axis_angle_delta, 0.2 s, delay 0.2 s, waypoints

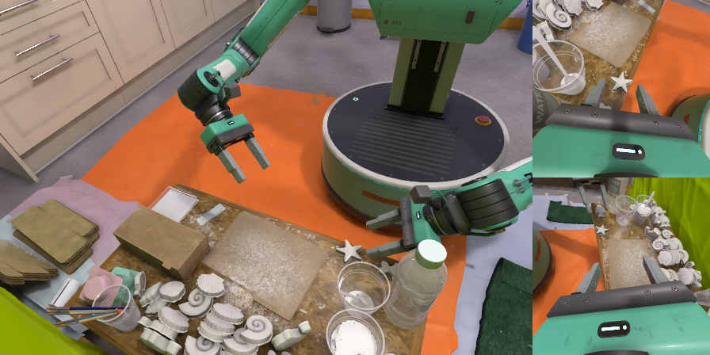R 571 -254 487, 31 73 -61, 93 -11 35, 78. L 569 17 385, 21 -74 -64, -96 -27 -1, 58. Camera 977 51 963, -59 -39 -71, -46 88 -11

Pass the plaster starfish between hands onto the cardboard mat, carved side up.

right position: 0.0 -0.1 0.0; rotation: 0.34 0.01 -0.94 0.9
left position: 0.0 -1.0 -3.1; rotation: -0.40 0.62 -0.67 0.8
